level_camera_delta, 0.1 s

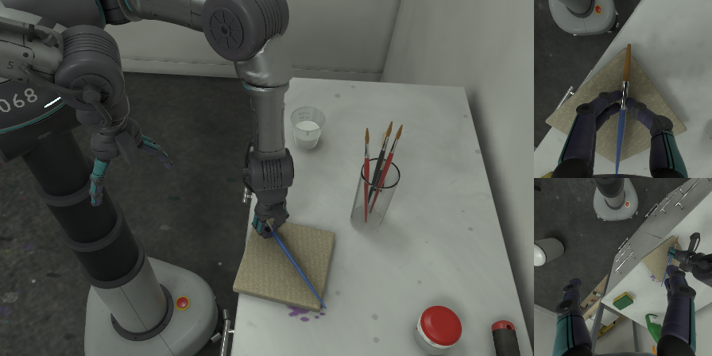R -170 454 348, 0 100 0, 77 0 64, 83, tips 0 -50 96, 8 49 97, -8 49 97. L 6 709 427, 1 100 0, 86 -1 51, 3, tips 0 8 96, 8 -6 97, -8 -6 97. Camera 1607, 0 79 61, 100 0 0

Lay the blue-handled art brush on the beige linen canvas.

R500500500 L500501500500500500497t500492497i500506498m500506497
